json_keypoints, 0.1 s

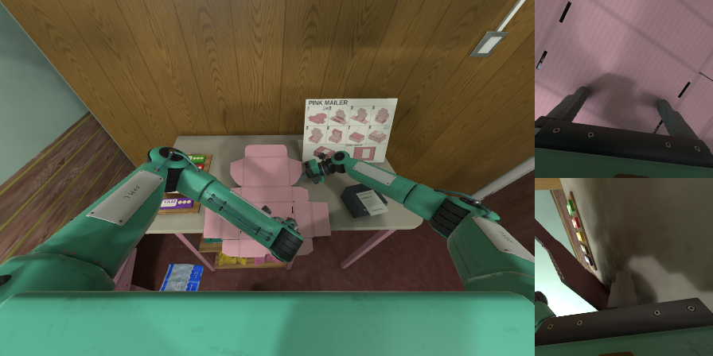R 636 -118 893, -2 87 -50, 1 -50 -87, 0. L 424 -29 869, 59 10 -80, 36 -92 15, 110. Base. Head 0 50. Camera 132 -2 1506, 64 0 -77, 0 -100 0
{"right": {"points": [639.0, -222.3, 952.9, 636.0, -113.4, 901.6, 636.2, -123.4, 884.3]}, "left": {"points": [353.4, -41.0, 964.8, 447.4, -88.6, 878.1, 400.9, 31.2, 859.2]}, "base": [0.0, 0.0, 0.000], "head": [0.001, 0.871]}

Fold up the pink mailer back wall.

{"right": {"points": [639.1, -202.8, 949.4, 636.1, -88.7, 910.9, 636.3, -96.7, 892.4]}, "left": {"points": [355.5, -42.4, 960.5, 449.1, -87.6, 872.0, 401.3, 32.2, 855.7]}, "base": [-0.1, -0.1, 0.000]}
